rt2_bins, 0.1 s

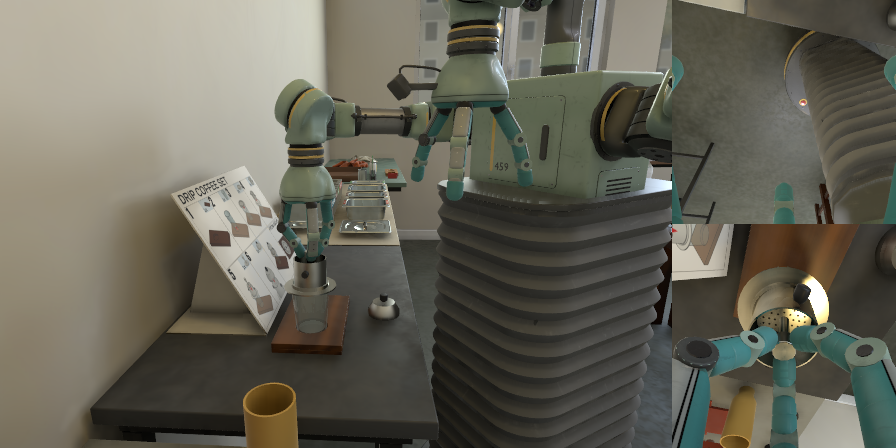R 516 -71 162, 0 0 -100, -74 68 0, 12, tips 0 -14 146, 12 7 146, -12 7 146. L 385 158 305, 0 0 -100, 18 -98 0, 142, tips 0 82 147, 71 -41 147, -71 -41 147. Base. Camera 765 571 386, -41 -88 -25, -90 43 -2

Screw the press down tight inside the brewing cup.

0 128 128 128 128 128 128 255 128 128 128 128 128 128 128 128 128 128 128 128 128 128 128 0 128 128 128 128 128 128 128 128 128 128 128 128
